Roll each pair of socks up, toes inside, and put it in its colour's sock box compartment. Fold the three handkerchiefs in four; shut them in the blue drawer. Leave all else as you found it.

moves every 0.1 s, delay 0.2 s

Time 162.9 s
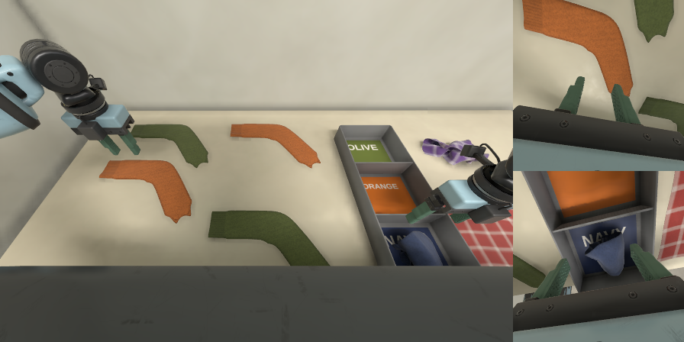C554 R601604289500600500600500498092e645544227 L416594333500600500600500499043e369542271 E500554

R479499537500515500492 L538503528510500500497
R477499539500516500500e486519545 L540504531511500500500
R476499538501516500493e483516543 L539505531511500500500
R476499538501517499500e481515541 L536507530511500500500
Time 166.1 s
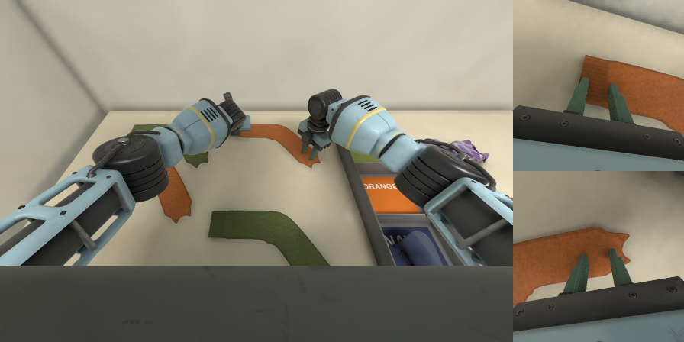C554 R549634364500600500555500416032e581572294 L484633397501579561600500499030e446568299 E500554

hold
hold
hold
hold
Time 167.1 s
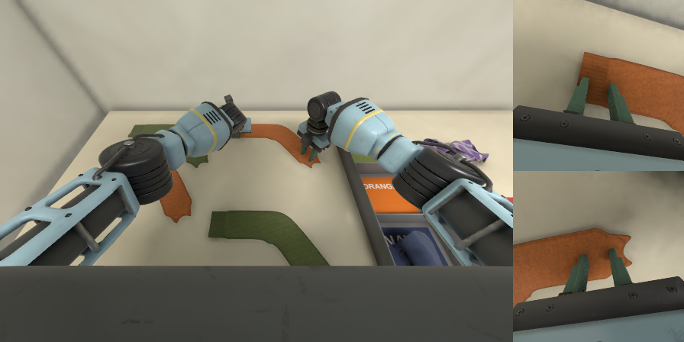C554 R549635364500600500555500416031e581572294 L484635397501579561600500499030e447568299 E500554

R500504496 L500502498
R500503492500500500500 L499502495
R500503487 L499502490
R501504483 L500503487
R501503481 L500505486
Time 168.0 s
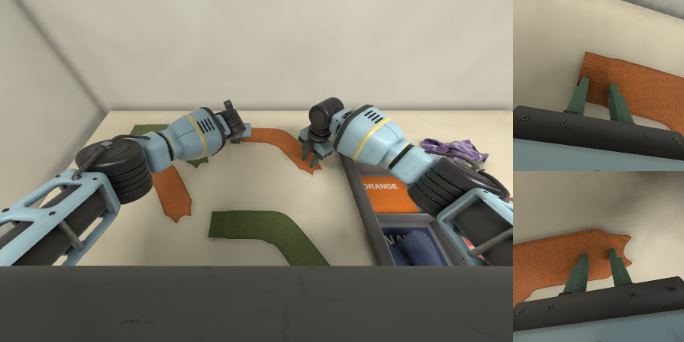C554 R549635356500600501555501416032e590575290 L484636391501578562600500499030e436569300 E500554

R500504482 L499513483
R501504482 L499514482
R501504482 L498516482
R500504482 L498517482
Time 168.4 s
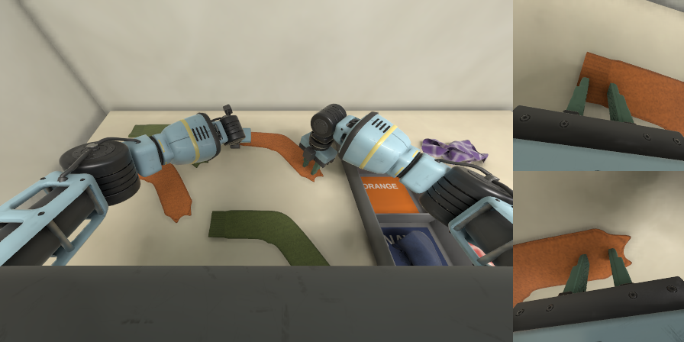C554 R549635349500600501555501416032e595578287 L484636385501577563600500499030e430570300 E500554

R500504482 L498518481
R500504482 L499519480
R500504482 L498519479
R500504482 L498520479
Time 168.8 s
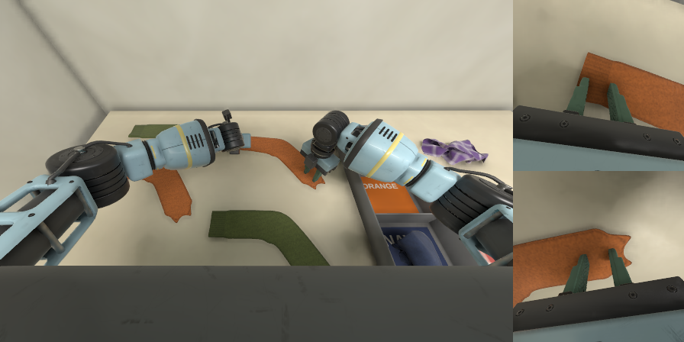C554 R548636340500600501555501416032e601580283 L483636379501576564600500499030e423571298 E500554

R500504482 L498521479
R501504482 L498522479
R500503482 L498522478
R500504482 L498523478
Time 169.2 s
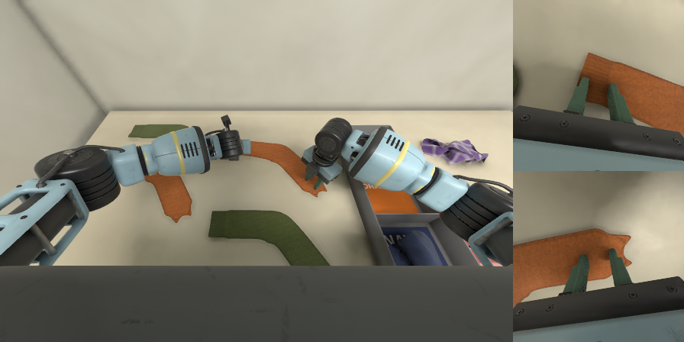C554 R548636334500600501555501416032e604581280 L483635373501576565600499499030e420572298 E500554

R500504482 L498523477
R500504482 L497524477
R500504482 L497524477
R500503483 L497525477
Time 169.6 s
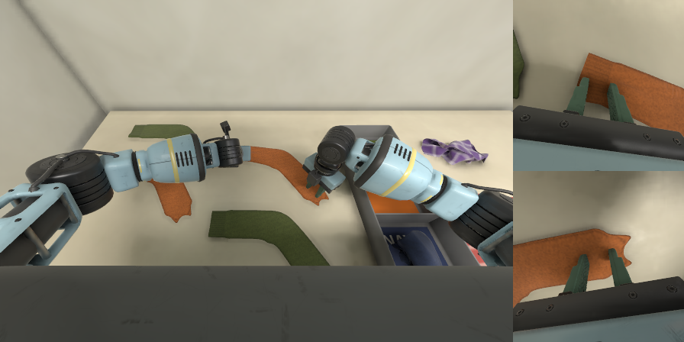C554 R548636325500600501555501416032e608582276 L483635365501576565600499499030e415574296 E500554

R500503482 L497525476494500501500
R500504482 L497525476
R500504482 L497526476
R500503482 L497526476
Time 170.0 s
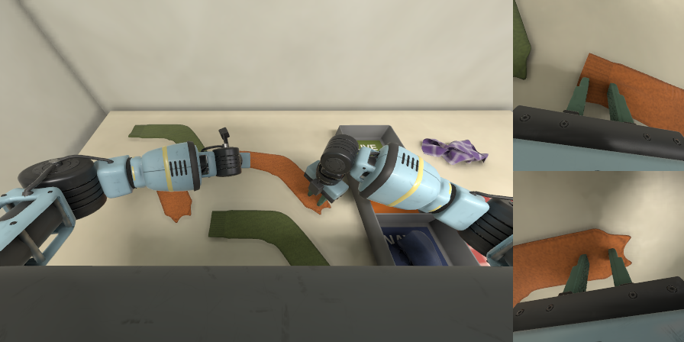C554 R548636318500600501555501416032e611583273 L483635358501575566600500499030e412575294 E500554

R500503483 L497526476
R500504487 L497526478
R501504490 L497526482
L497526487
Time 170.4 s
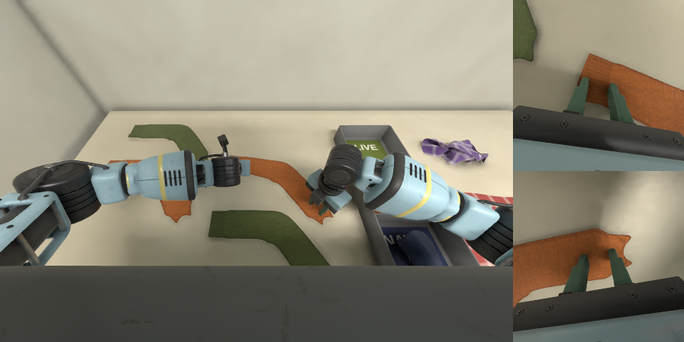C554 R547636311500600501555501416032e613584270 L483635351501575566600500499030e409577293 E500554

R500504498
hold
hold
R500498500 L497516492492500501500
R500492500499499500500 L497505491490500501500
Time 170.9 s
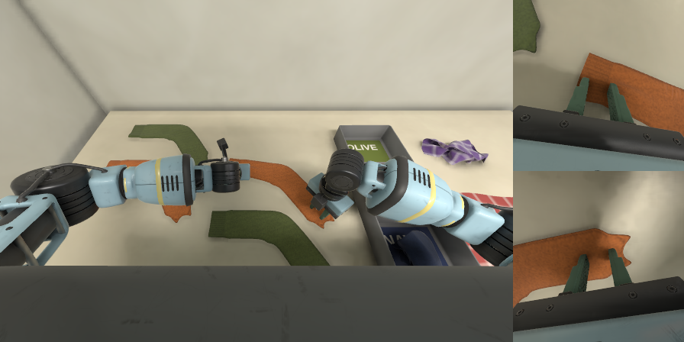C554 R547636309500600501555501416032e614584269 L483635349501575566600500499030e409577292 E500554

R500484501 L497490493488500500500e497486505
R500478501 L495476496487500500503
R500475499499500500500 L487467497487499500500
R499476498 L476471494487500500500
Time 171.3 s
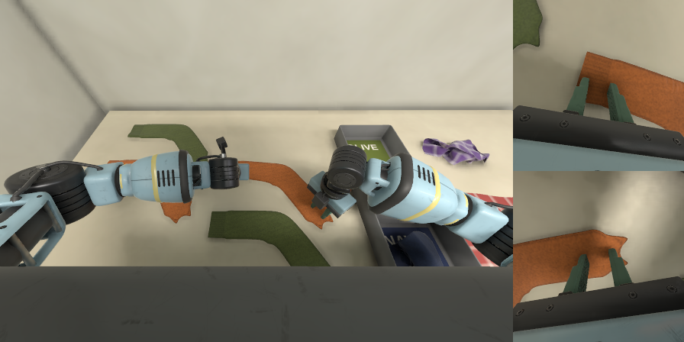C554 R548632308500600500555500417032e614583269 L482634345501581559600500499030e408574292 E500554

R496477497 L464474494487500500500
R494476496500500500503e499486511 L457478493487500500500e468478489
R492476494e500479513 L452481493487500500500e466479486
R491477493e499478514 L450484493487500500503
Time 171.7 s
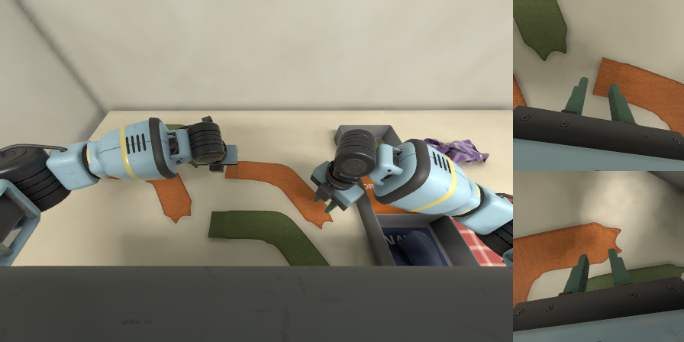C554 R546620307500600500555500417032e614577273 L469619343500591541600501499033e396563291 E500554

R490479492e496480513 L451490495487500500500
R489481491e495480513 L453496496488500500500
R488483491e494480513 L456499498491499500500
R487486491e493483512 L457502499493499500500
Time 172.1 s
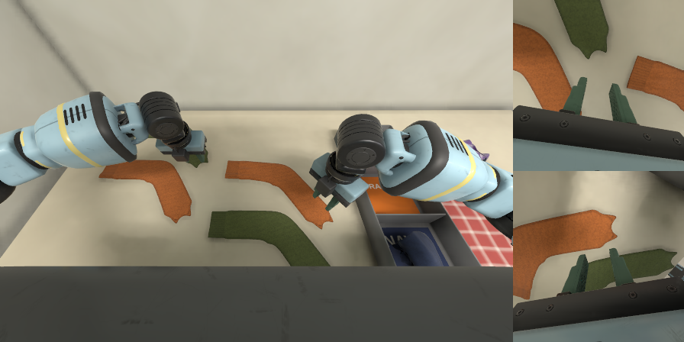C554 R543611304500600500555500417035e614570277 L451613341500597525600501498036e386557286 E500554

R486488491e492489510 L457501500493500500500
R485489490e488494510 L457501501493500500500
R484491489e487491512 L456501503494500501500
R483491489e486487513 L456501504494500501500
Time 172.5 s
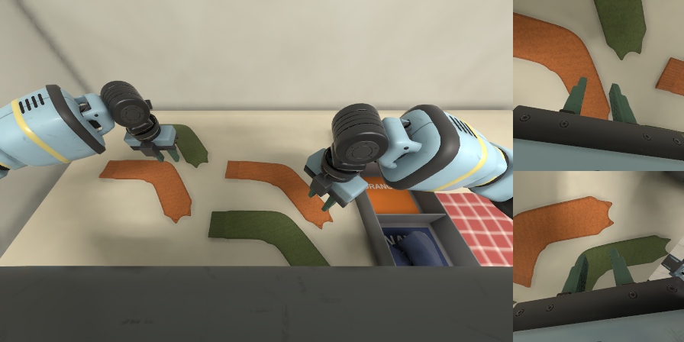C554 R537604301500600500555500417035e611563282 L432613341500599513600500499036e377555279 E500554

R481492488e484490513 L455501504494500500500
R479493487e480495512 L454500505494500500500
R478495486e479492513 L454501505494500500500
R477495486e479487513 L455501506494500500500
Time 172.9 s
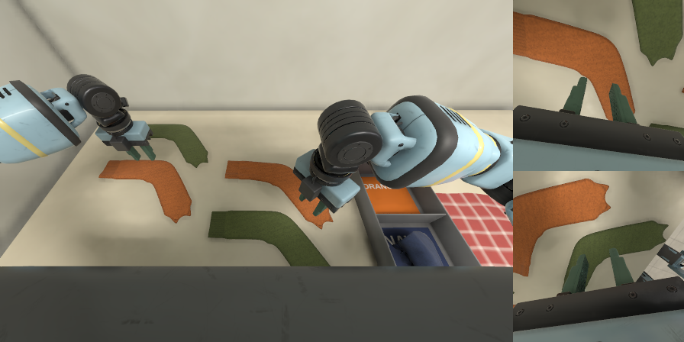C554 R530599296500600500555500417035e605559288 L413612343500600504600500499036e373553274 E500554

R481498488e481491511 L463502505495500501500
R486499492e485496507 L473500505497500501500
R493501495499500500500 L486501502
hold
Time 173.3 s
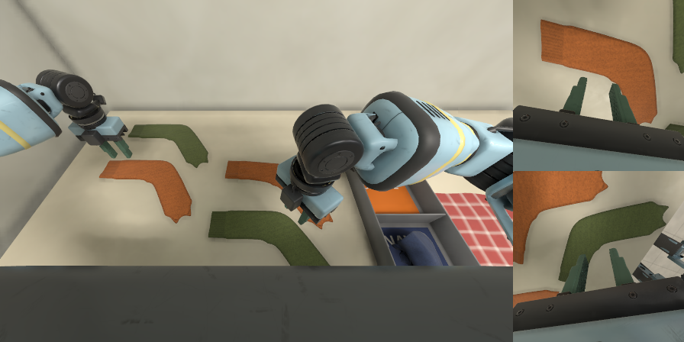C554 R520598290500600500555500417035e596555294 L394613346500600495600500498036e373552274 E500554

hold
hold
hold
B500505500
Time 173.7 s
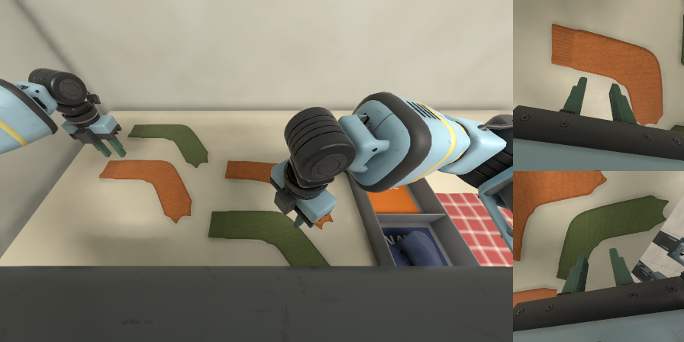C554 R519598289500600499555500417035e595555294 L391613346499600494600500498036e373552274 E500554

B500513500
B500521500
B500527500
B499529500
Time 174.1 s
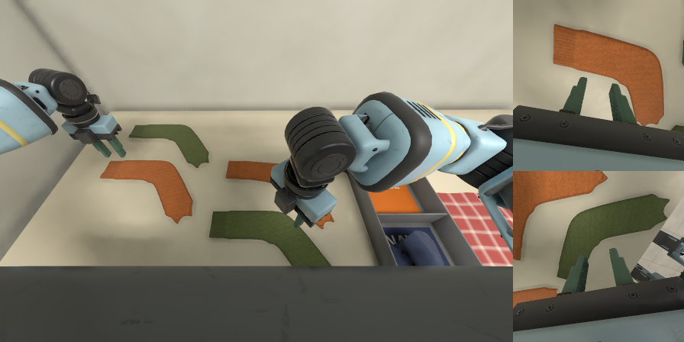C554 R518598289500600499555500417035e594555294 L391612346499600494600501498036e371552274 E500554

B499528500
B500523500
B500516500
hold
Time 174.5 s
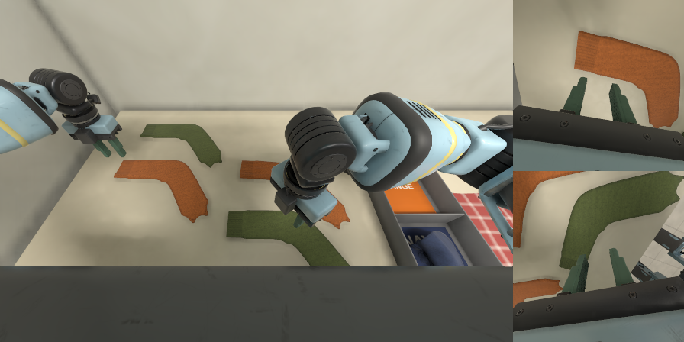C554 R519598289500600499555499417035e594555294 L391613346499600494600500498036e372552275 E500554

hold
hold
R491500504 L501502500 B500501500
R478501510 L498505501
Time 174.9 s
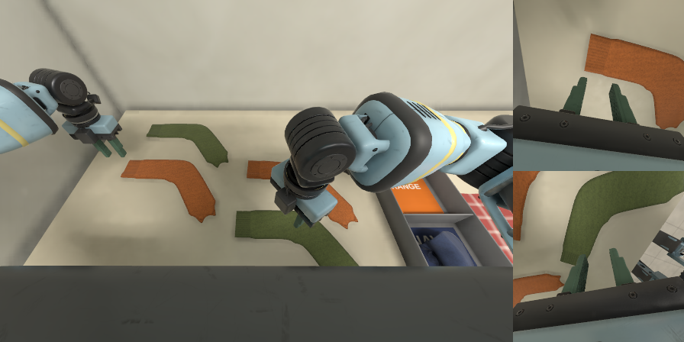C554 R519598289500600499555499417035e595555294 L391613346500600494600500498036e373552274 E500554

R466503515 L497509502501500500500
R460506518 L500510502
R459508519 L502510501501500500500
R459510518 L501510502
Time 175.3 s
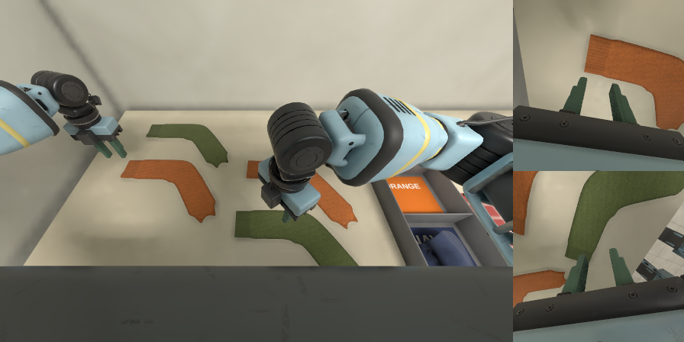C554 R511598293500600499555499417035e588555297 L391615347499600495600501498036e373553274 E500554

R459513517 L499510502501500500500
R460515515 L500510502
R463516514e465503500 L500510501501500500500
R464517513e466503499 L501510502
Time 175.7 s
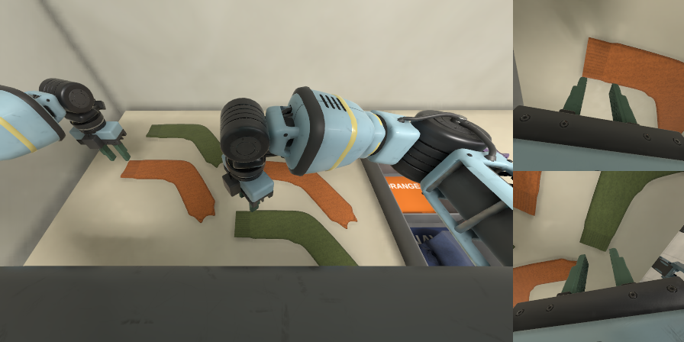C554 R491603302500600499555499417035e566558300 L391619348499600496600501499036e373555275 E500554

R465518512e467505497 L500510502501500500500
R466521510e467508495 L500511501501500500500
R468521509501500501500 L500509502
R470524507 L500510502501499500500
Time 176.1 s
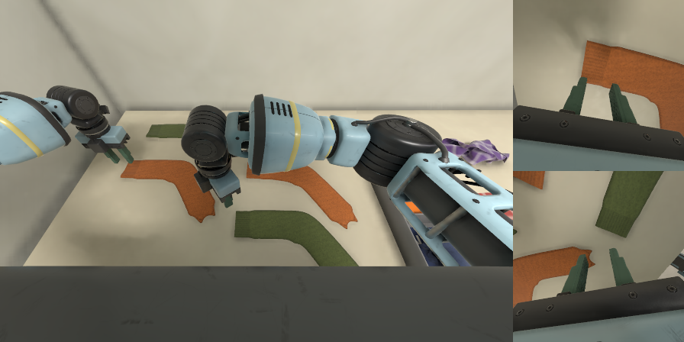C554 R478609307500600499555499417035e554559300 L391623348499600497600501498036e374556275 E500554

R471528506 L500510502
R473532505 L500510502501500500500
R478529503 L500508501
R485521502 L500505501501500500500
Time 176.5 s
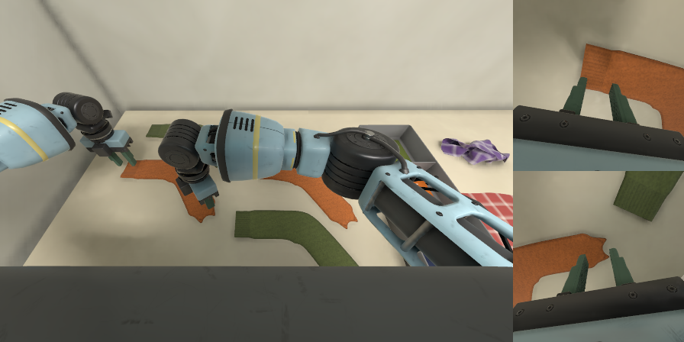C554 R464620311500600500555500417035e540563297 L391627349499600499600501499036e375558275 E500554

R493511501 L500503501
R498504501
hold
hold
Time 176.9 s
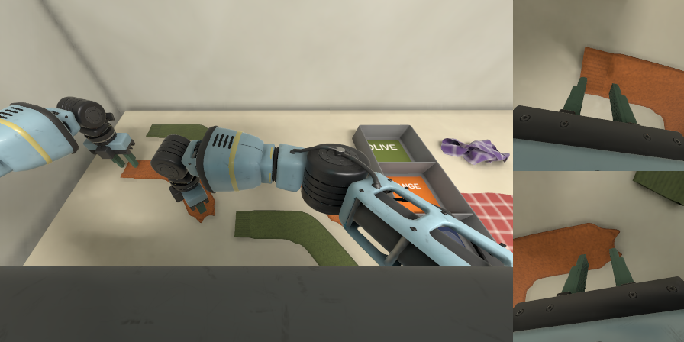C554 R458629312500600500555500417035e532567293 L391630349499600500600501499036e375559275 E500554

R500504500 L500503500
R500507500 L500507500
R500509501 L500509500
R500509501500501500500 L499508500
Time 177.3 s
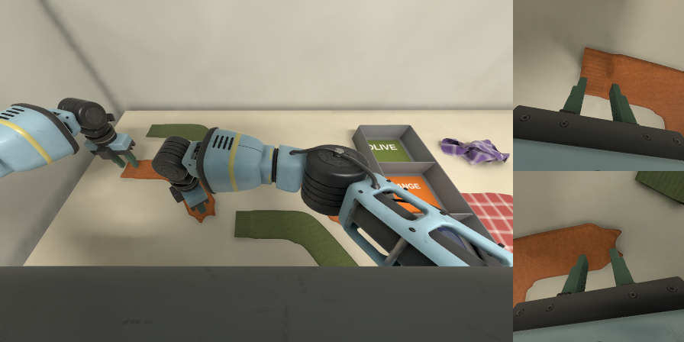C554 R458631312500600500555500417035e532568292 L391632349500600500600500499036e375560275 E500554

R500509501 L499508500500500499500
R500508501 L499508500
R500505501 L500505500
R500502500
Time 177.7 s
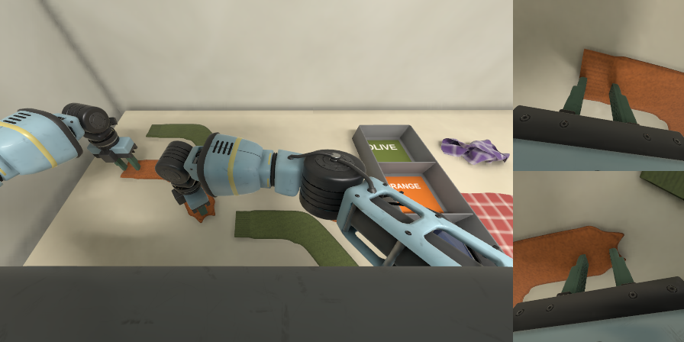C554 R458634313500600500555500416035e531570291 L391635349501600500600499499036e376562276 E500554

L500500500
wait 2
R500501500 L500501500
R500502500 L500503500
R500503500 L500504500
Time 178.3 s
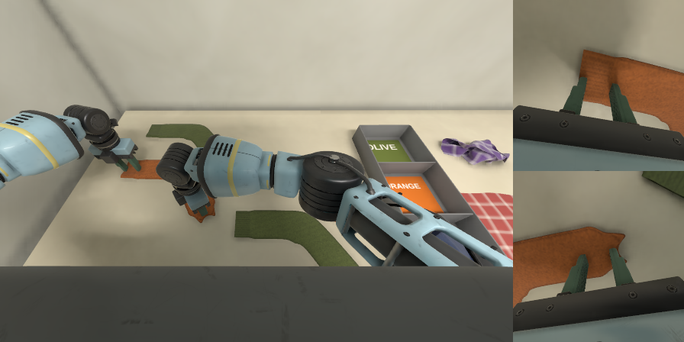C554 R457635313500600500555500416035e531570291 L391635349501600500600499499036e376562276 E500554

R500503500 L500503500
R500504500 L500503500500500500497
R500504500500500500492 L500504500500500500490
R499503502 L501504500
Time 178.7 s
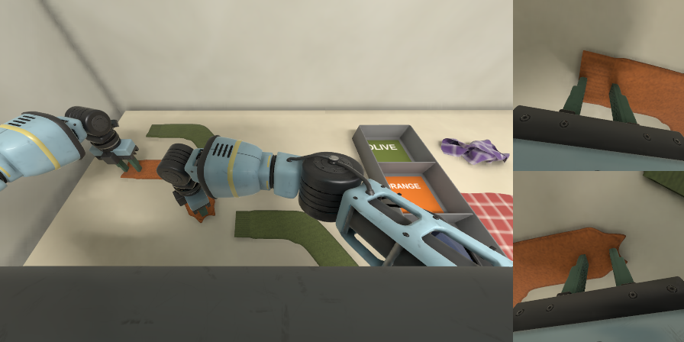C554 R457635313500600500555500416035e531570291 L391636350500600500600500499036e376562276 E500554

R498503503499500499490 L503504500500500500493
R498503504499500499493 L505504500
R498503504500500500490 L505504500500501500493
R498503504 L505503500
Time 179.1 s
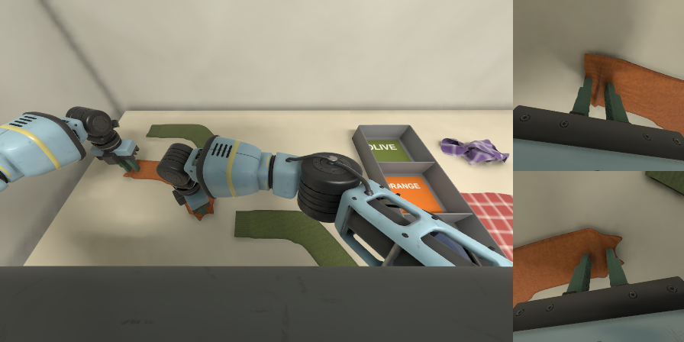C554 R457635314500600500555500416020e529570291 L392637350500600500600500499020e376563276 E500554

R498503504500500500493 L505503500499500500493
R497503505500500500493 L505504500499500499494
R497502505500500500495 L505504500
L504503500500500500500
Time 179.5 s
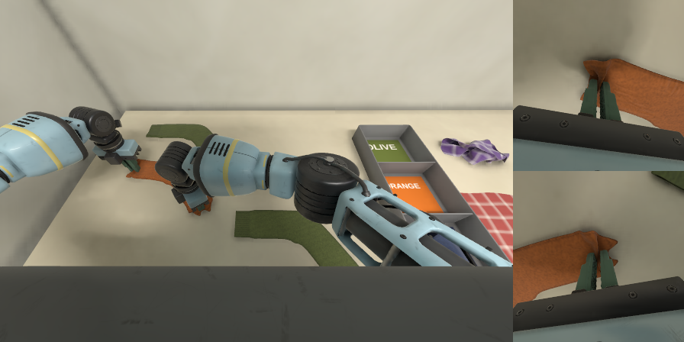C554 R456635315500600500555500416005e528570290 L394637350500600500600500499005e377563277 E500554

R499503502
L501504500
hold
hold
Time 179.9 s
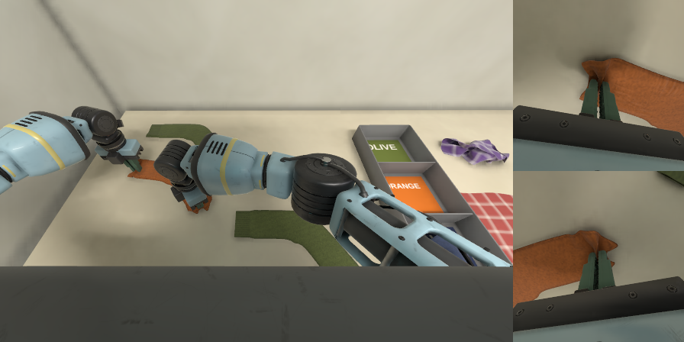C554 R455635316500600500555500416003e527570290 L395637350500600500600500499006e377563277 E500554

hold
R500494503 L500496501
R500485505499500500500 L501486504501501500500
R502473508 L502473507503500500500
R504466508 L505465509503500500500
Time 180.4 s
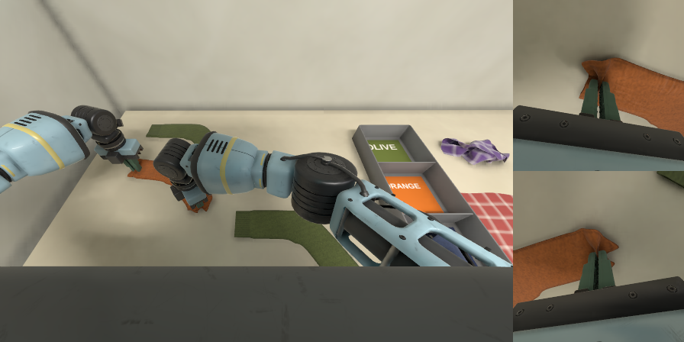C554 R456632317500600500555500416003e528568290 L395634350500600501600500499005e377562276 E500554

R507464509 L507464509503500500500
R510466510 L510466509503500499500
R514466511e513480510 L513466510503500500500
R517465512e516479511 L518464511503500500500
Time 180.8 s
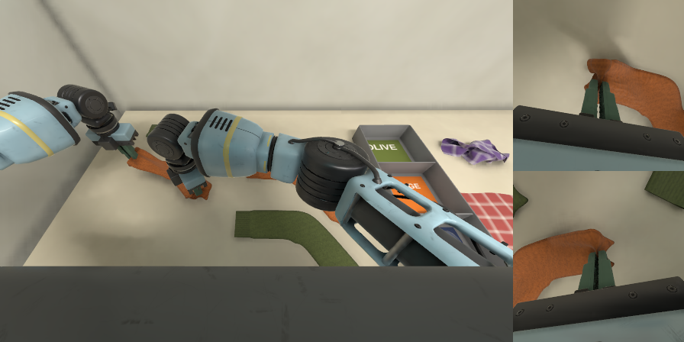C554 R458618320500600500555500416003e531562294 L398619354500600505600500499005e376557277 E500554

R522466513 L523465513503500500500
R526470513 L526471513503500500500e509487511
R528475513 L528475513504500500500
R529483512 L528483512503500500500
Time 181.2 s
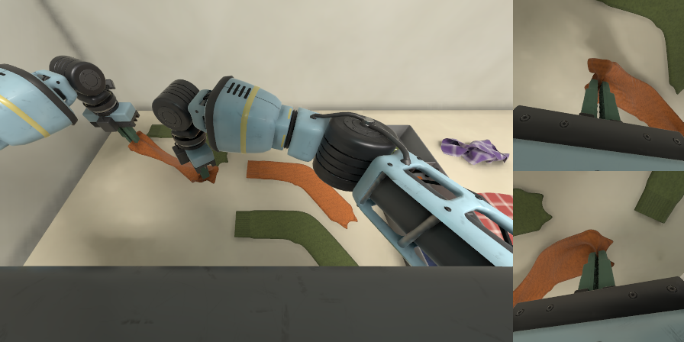C554 R467603326500600500555500416003e540554298 L407605359500599510600500499005e379551281 E500554

R528492511 L528492511503501500500
R528497510 L529496511
R529499509 L529499510502501500500
R530499508500501499500 L530499509502501500500
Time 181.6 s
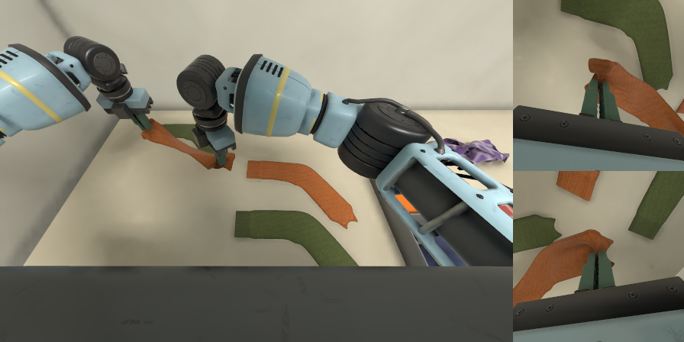C554 R480598330500600500555500416003e551553301 L419600364500599514600500498005e385550286 E500554

R531500507e528498502 L531500508502501499500
R531500507 L532500508502500499500
R532499507 L532499507502500500500
R533500505500501500500 L533499506502501500500
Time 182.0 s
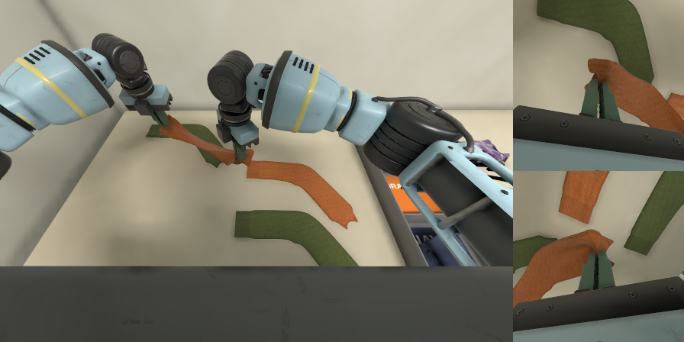C554 R493598333500600500554500416003e563552301 L433600367501598517600499497005e392551291 E500554

R534500504 L534500506502501500500e519497511
R534500504 L534500505502501500500
R535499504499501500500 L535499505502501500500
R535499503 L536500504502501500500
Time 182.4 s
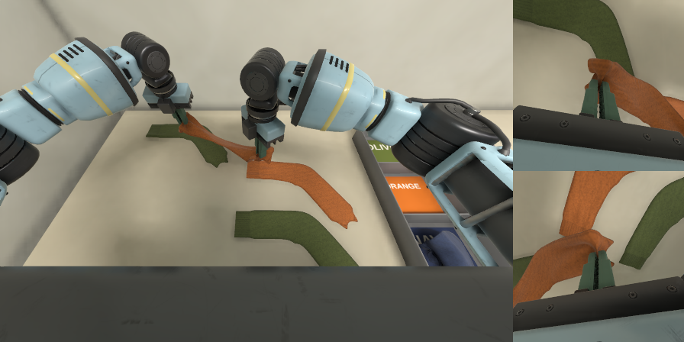C554 R507598335500600500553500415003e575553300 L447599369501598520600500496005e400550296 E500554

R536500502500501500500e531498492 L538500503502501500500
R538500501e532497491 L538500503502501500500
R539499501e532498489 L539499503502501500500
R539501500500501500500e531500488 L540500502502500500500
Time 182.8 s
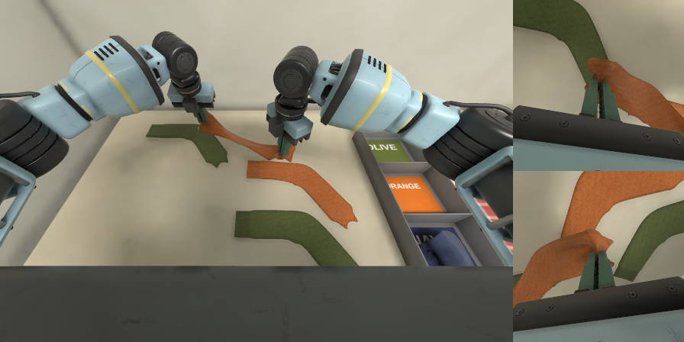C554 R523597336500600500552500415003e589553297 L463599371502597523600500494005e411550300 E500554

R540500499 L541499501502501500500
R541501498499501499500 L541501500502501500500
R542499498 L542499500
R542499498500501500500 L544499500502501499500
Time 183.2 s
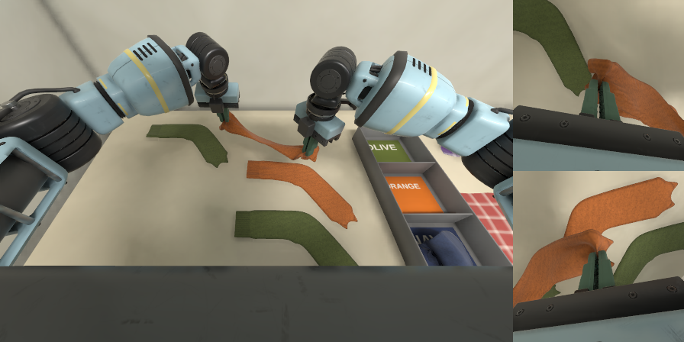C554 R540598335500600499551499414003e602553291 L481599371502597526600500493005e424550303 E500554

R543500497 L545499499503501500500
R544500496500501500500 L546500498e539495500
R546500495 L546500498502501500500
R545500495e527494476 L545500498502501500500
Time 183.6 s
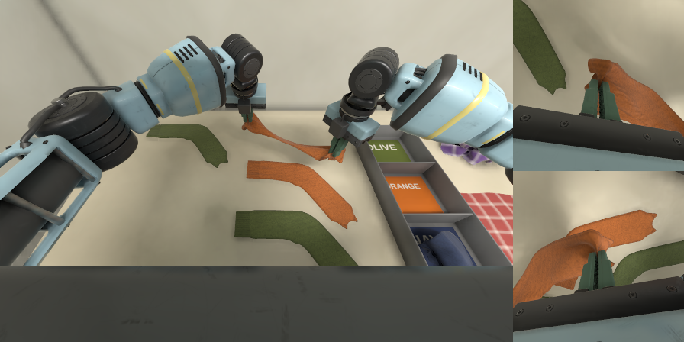C554 R559597334500600499550500413003e615553282 L500599370502596528600500492005e440549304 E500554

R537500496 L538500497502501500500
R526499497500501500500 L528499498
R513501498 L513501500
R504500500 L504500500
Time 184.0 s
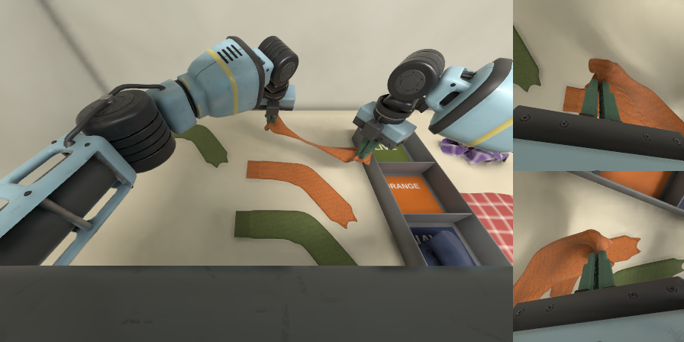C554 R574598332500600499550500413003e623552275 L515599369502595530600500491005e453548302 E500554

hold
hold
hold
hold
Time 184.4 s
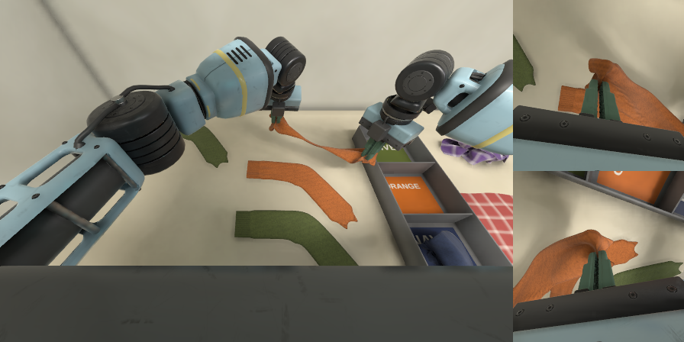C554 R576598331500600499549499413003e625552272 L517599369503595531600500491005e458548301 E500554

hold
hold
hold
hold
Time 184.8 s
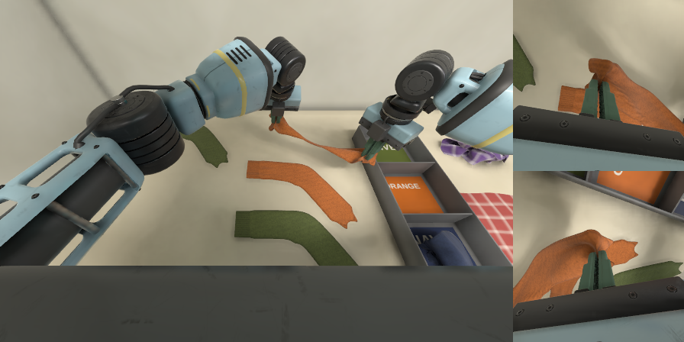C554 R576598332500600499549499413003e625552272 L517599369503595531600500491005e457548301 E500554

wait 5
R498503497 L498503497
R497507493 L496507494499500500500
R495511489 L494511491
R493513487 L493514488498499500500
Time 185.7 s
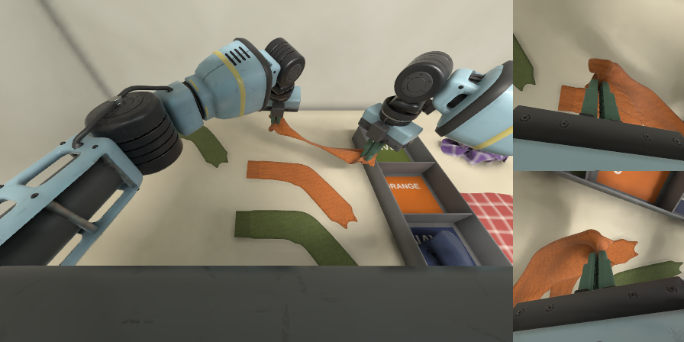C554 R575599330500600499549499413003e625552272 L516600367503595530600500491005e455549301 E500554

R492515486 L493515487
R493515487501500500500 L493515487498500500500
R494516487 L493516487498500500500
R493516487 L493516487498500500500
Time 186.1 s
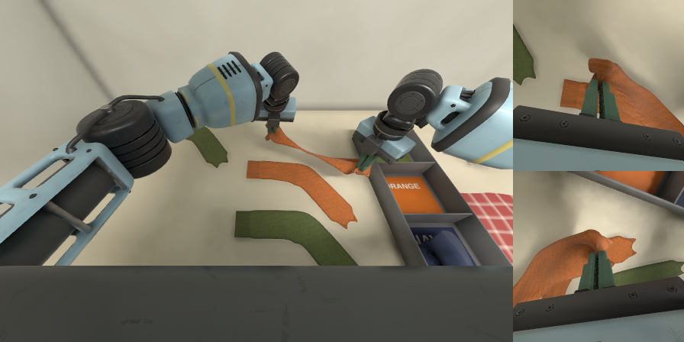C554 R573604325500600500549500413003e626554270 L514606363502596528600500492005e450552302 E500554

R493516486 L492517488497500500500e487507501
R493516487 L493516488497500500500
R493517487 L493516487497500500500
R493516487e500503498 L493516487497500501500
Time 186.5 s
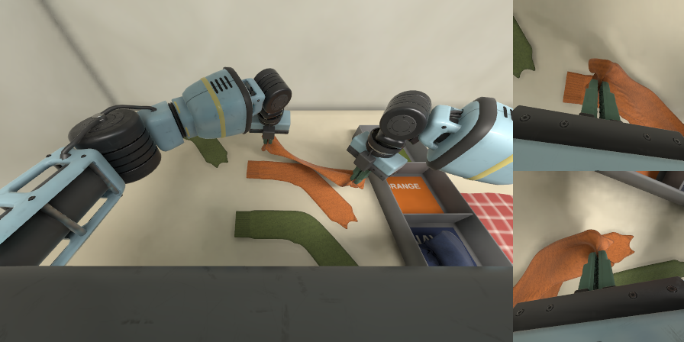C554 R569612319500600500549500413003e627558268 L510613357502597524600500492005e443557302 E500554

R494517488 L493518488496500501500
R494517489 L495517489496500500500
R494519489 L494519490497500500500
R495519491 L495519492497500500500
